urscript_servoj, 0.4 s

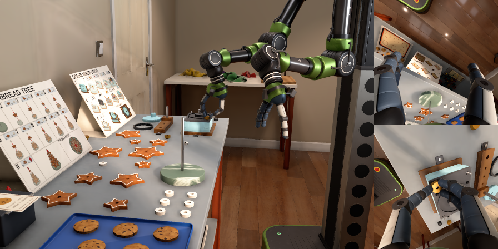R joints -32 26 60 16 -101 48, 541 63 941, 30 -9 -95, 92 -25 31, 11, tips 0 -14 145, 12 13 147, -12 14 147. L joints 30 -9 109 -40 -94 -102, 336 447 983, 0 0 -100, -39 92 0, 126, tips 0 75 145, 12 -74 147, -12 -74 147. Torso joints 816. Base. Camera 575 1664 1302, 4 -97 -25, -100 -4 1
servoj([-0.5577, 0.4578, 1.0398, 0.2748, -1.7598, 0.8400]) # right
rq_move(234) # right
set_thumb([0.000, -0.014, 0.145]) # right
set_index([0.012, 0.013, 0.147]) # right
set_middle([-0.012, 0.014, 0.147]) # right
servoj([0.5151, -0.1527, 1.9085, -0.6930, -1.6371, -1.7799]) # left
rq_move(0) # left
set_thumb([0.000, 0.075, 0.145]) # left
set_index([0.012, -0.074, 0.147]) # left
set_middle([-0.012, -0.074, 0.147]) # left
set_torso([0.816])
set_base([0.000, 0.000, 0.0000])

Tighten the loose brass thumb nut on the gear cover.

servoj([-0.5555, 0.4837, 0.9996, 0.3651, -1.3530, 1.8922]) # right
rq_move(255) # right
set_thumb([0.000, -0.005, 0.141]) # right
set_index([0.012, 0.004, 0.144]) # right
set_middle([-0.012, 0.008, 0.144]) # right
servoj([0.5140, -0.1556, 1.9125, -0.6935, -1.6379, -1.7792]) # left
set_base([0.000, 0.000, -0.0006])
